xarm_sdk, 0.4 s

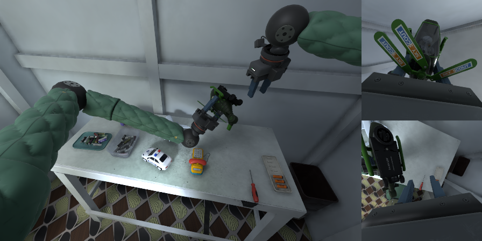R 659 -181 429, 23 -3 -97, 49 -86 14, 42. L 679 -64 357, 32 -55 77, -28 73 63, 57. Base. Head 9 39. Camera 148 12 684, 76 13 -64, 16 -99 0
right.set_servo_cartesian([659.5, -181.0, 428.6, 171.7, -10.5, 31.0])
right.set_gripper_position(324)
left.set_servo_cartesian([679.2, -64.4, 357.1, 39.2, 4.6, 24.7])
left.set_gripper_position(439)
base.move(0.0, 0.0, 0.0)
head.move(9.4, 39.0)

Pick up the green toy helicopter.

right.set_servo_cartesian([618.8, -270.6, 393.4, 172.2, -22.3, 20.9])
left.set_servo_cartesian([656.9, -40.8, 388.5, 9.3, 2.7, 6.2])
left.set_gripper_position(365)
base.move(0.1, 0.1, 0.0)
